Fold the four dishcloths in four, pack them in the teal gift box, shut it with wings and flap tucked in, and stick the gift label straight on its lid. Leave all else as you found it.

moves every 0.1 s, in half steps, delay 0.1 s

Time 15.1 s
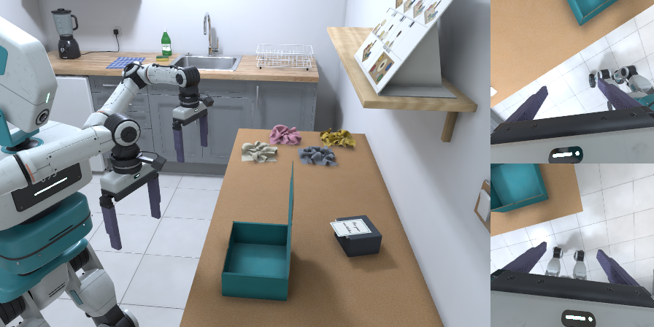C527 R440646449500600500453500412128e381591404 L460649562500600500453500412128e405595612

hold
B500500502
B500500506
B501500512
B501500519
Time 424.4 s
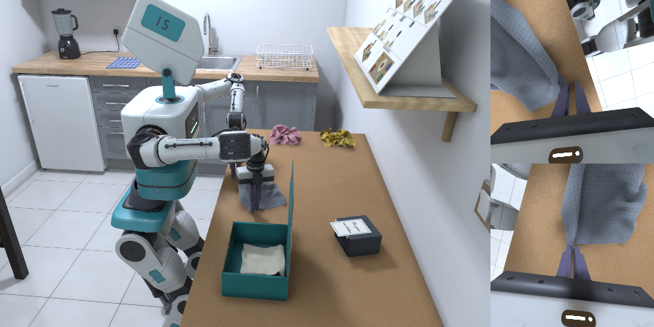C527 R514709566500600501598500522008e499612498 L494712631500600501405500531014e491629704

R497500505 L512482500500490500519
R497500505500502500500 L516486500500488500500
R498500503500502500500 L518490502499490502500
R498500503500504500500 L518498502500494500500
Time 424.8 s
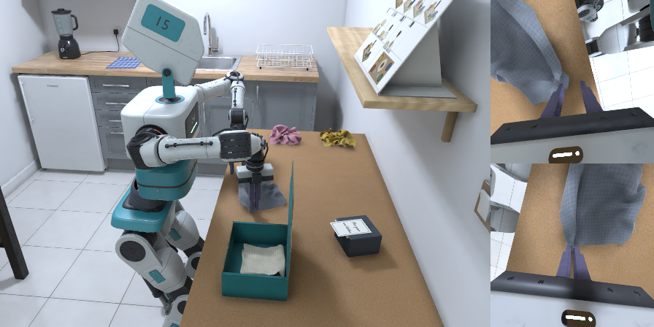C527 R514709567500600501598500520008e499611499 L497708631500600500403500525040e490627705

R498498503 L517508499
R498498503 L513516498
L508518498
L504516500
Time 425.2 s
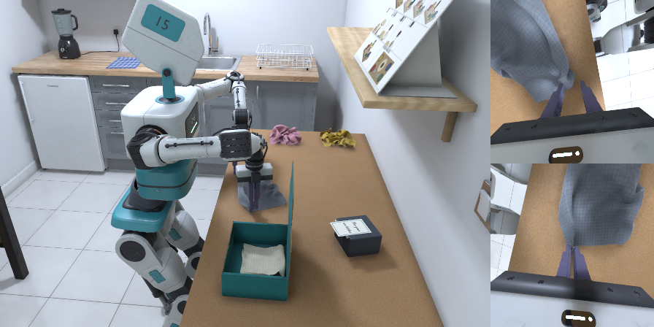C527 R513708568500600501598500518008e499611500 L500709631500600500402500522040e491628704

L500516500
L500514500
L500514500
L500512500
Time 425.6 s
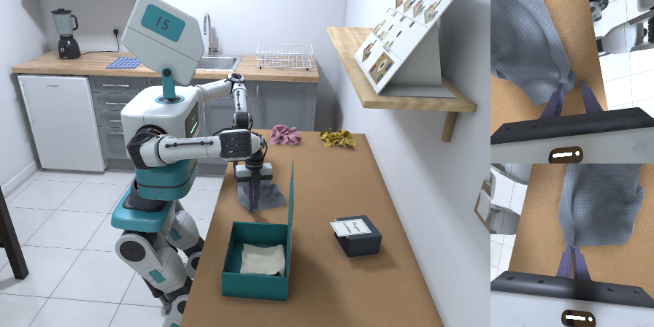C527 R513708568500600501598500518008e499611500 L501712631500600500402500522040e491630704

L500508500
hold
hold
L500504500499500502497
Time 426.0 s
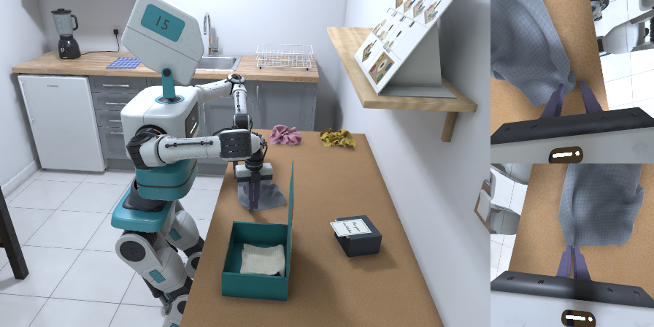C527 R513708568500600501598500518008e499611500 L501714631500600500402500522040e491630704

Le502494497
hold
hold
hold
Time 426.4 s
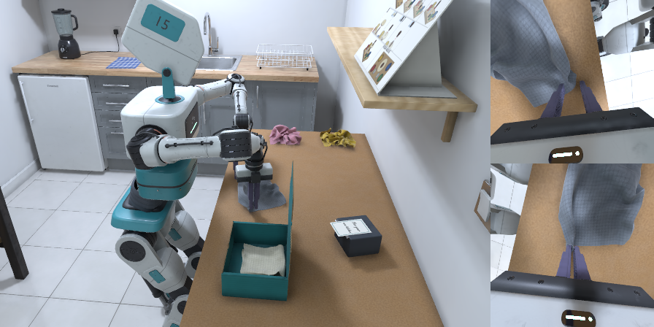C527 R513708568500600501598500518008e499611500 L501714631500600500402500522037e491630704

L500504500502500501496
hold
L497504501
L497504501499500502500
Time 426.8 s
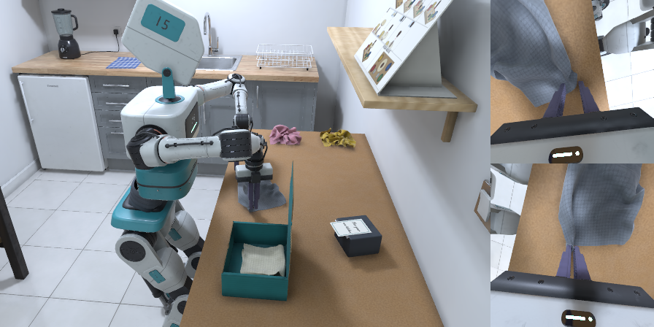C527 R513708568500600501598500518008e499611500 L501714631501600501402500522033e492630703

L497504501499500502497
hold
L497504501499500502496
hold
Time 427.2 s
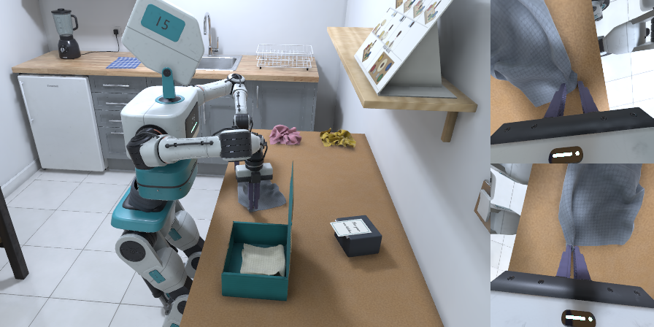C527 R513708568500600501598500518008e499611500 L501714631501600500402501522026e492630704

hold
L497504501502500501497
hold
hold
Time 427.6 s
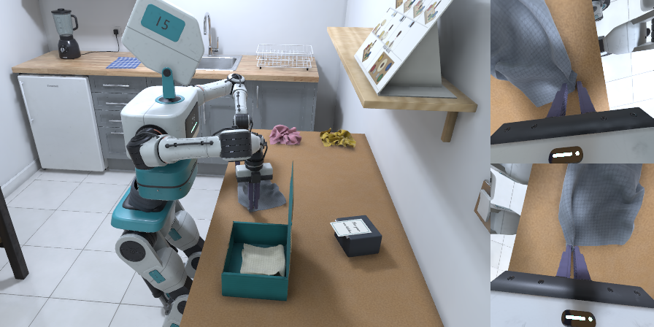C527 R513708568500600501598500518008e499611500 L501714631501600500402501522024e492630704

hold
L496504502501500503497
L496504502501500503496
hold
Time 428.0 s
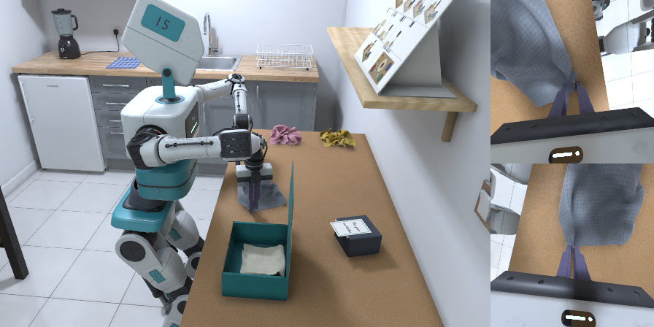C527 R513708568500600501598500518008e499611500 L501714631501600501402501522020e492630703

hold
hold
L497504501499500502496
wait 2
L497504501501500503497
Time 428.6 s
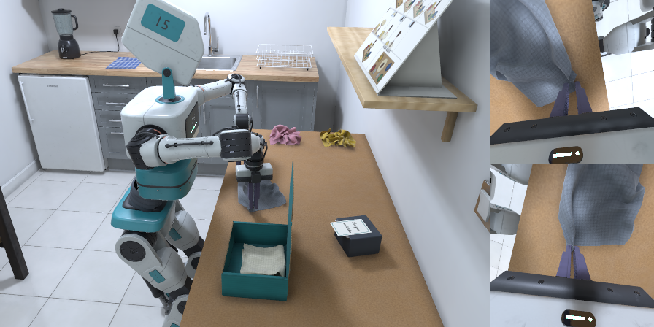C527 R513708568500600501598500518008e499611500 L501714631501600500402501522017e491630704

hold
hold
L496504502500500500496
hold
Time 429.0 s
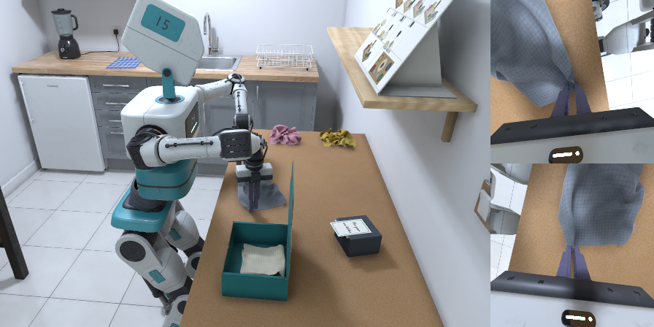C527 R513708568500600501598500518008e499611500 L501714631500600500402500522014e492630704

hold
hold
L497504501501500503497
hold
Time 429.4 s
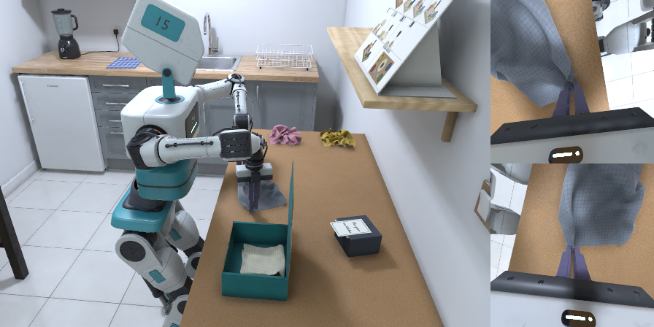C527 R513708568500600501598500518008e499611500 L501714631501600500402501522010e491630704

hold
hold
L497504501499500502495
hold
